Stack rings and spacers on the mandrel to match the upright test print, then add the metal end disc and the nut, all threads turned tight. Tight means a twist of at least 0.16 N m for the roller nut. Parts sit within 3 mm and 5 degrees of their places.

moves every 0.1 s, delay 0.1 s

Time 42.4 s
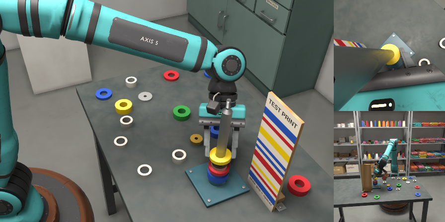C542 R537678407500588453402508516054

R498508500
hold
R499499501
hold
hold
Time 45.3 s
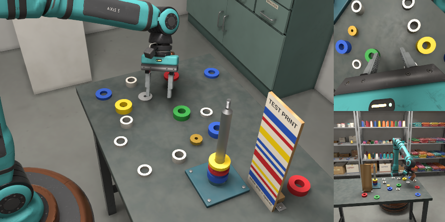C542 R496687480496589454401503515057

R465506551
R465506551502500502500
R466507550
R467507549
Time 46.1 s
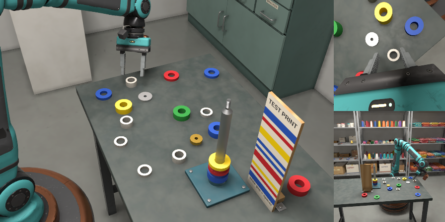C542 R473692515494589455401501515057

hold
hold
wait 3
R500500498
hold
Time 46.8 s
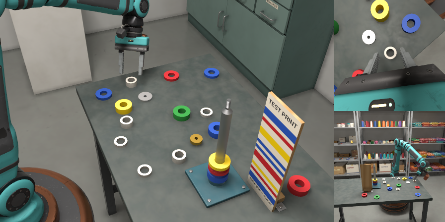C542 R472692516494589456401501515057

hold
hold
R500509499
R500518499
R500520500500500501500
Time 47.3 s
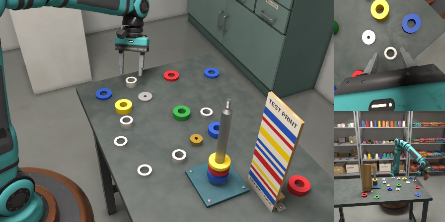C542 R472693516494589456401501515057

R499515500
hold
R499503499
hold
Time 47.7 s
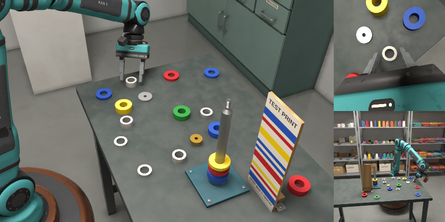C542 R472700516493589456401500515057

R500499499500500500472
hold
hold
hold
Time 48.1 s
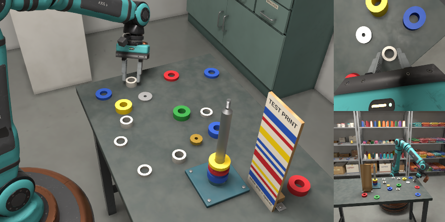C542 R472700516493589456401500515038

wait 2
R500487499
R501475497
R506467487
R513468475
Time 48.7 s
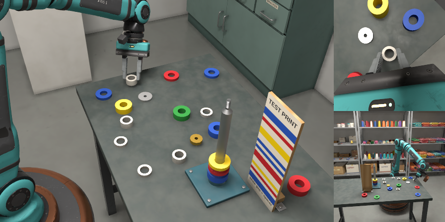C542 R472696516493589456401500515038

R521468463
R526468456
R528466453
R528466452
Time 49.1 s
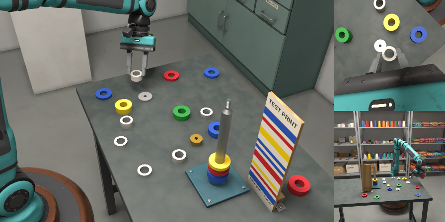C542 R479685505493590456401499515038

R527465452500500499500
R527465452
R527465452
R528465453
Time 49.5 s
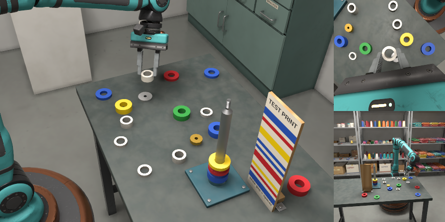C542 R489672487493590457401499516038

R528465453
R528465453
R527465453
R527465453
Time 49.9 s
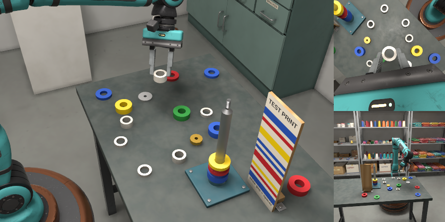C542 R500660470493590457401500516038

R527465452
R528465452
R528466452
R528466452
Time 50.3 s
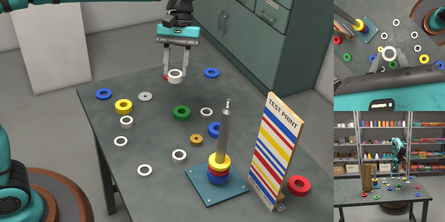C542 R510647452493590457401500516038

R528467452
R528467452
R529469452
R529470451
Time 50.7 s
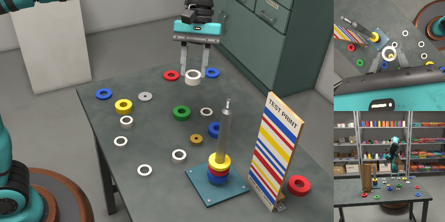C542 R521635435493590457401500516038

R530475450
R529481450
R525490456
R520497465
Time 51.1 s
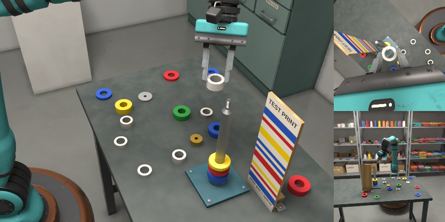C542 R532626416493590457401500516038

R511500480
R504500492
hold
hold
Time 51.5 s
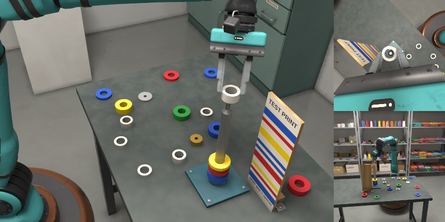C542 R538625407493590456401500516038

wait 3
R498498501
R497498502
hold
hold
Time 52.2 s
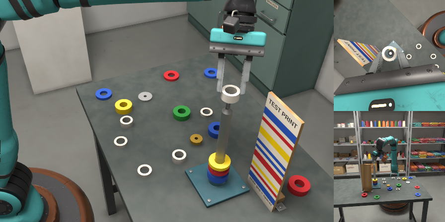C542 R538625407493590456401500515038

hold
R499509500
R499519500
R499526500
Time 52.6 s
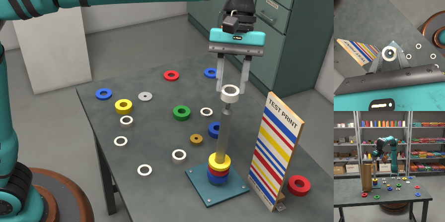C542 R537626407493590456401500515038

R498527501
R498529501500500499500
R498533501500500497500
R499537500499500495500
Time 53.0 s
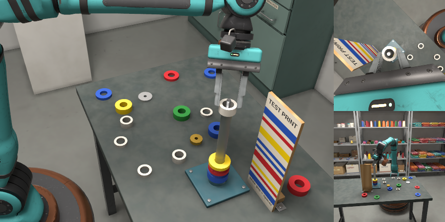C542 R537637407493589456401500516038

R499541500499500494500
R499544500499500495500
R499545501500499496500
R499545501
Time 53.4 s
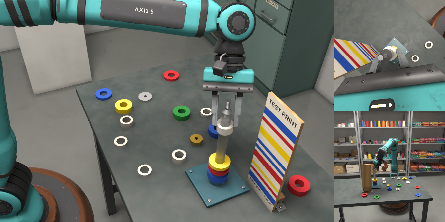C542 R537652407499589455401506516038

R499544501
R499540500
R499535500500500499500
R498526500
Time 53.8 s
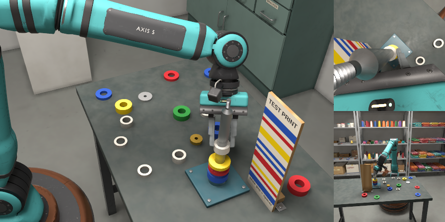C542 R538669407500589455401508515038

R498518501500500499519
R498508501
hold
R499499500
